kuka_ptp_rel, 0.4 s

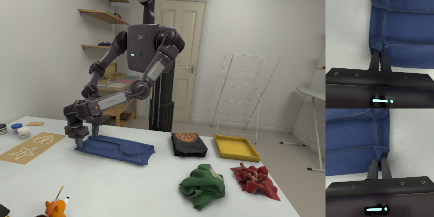R joints 33 30 -72 90 -52 -48 90, 399 -62 18, 18 10 -98, 49 -87 0, 8. L joints 32 -8 -24 43 -42 -74 -86, 512 1 17, -8 -4 -100, -49 87 0, 4. Torso joints 828. Base. Camera 779 844 548, -69 -64 -34, -70 71 7

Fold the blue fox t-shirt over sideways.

R: PTP_REL {A1 0.02, A2 0.01, A3 0.06, A4 0.05, A5 -0.13, A6 -0.01, A7 0.08}
R: GRIP(7.3)
L: PTP_REL {A1 5.04, A2 1.40, A3 -6.15, A4 -5.30, A5 -10.18, A6 6.45, A7 12.45}
L: GRIP(0.0)
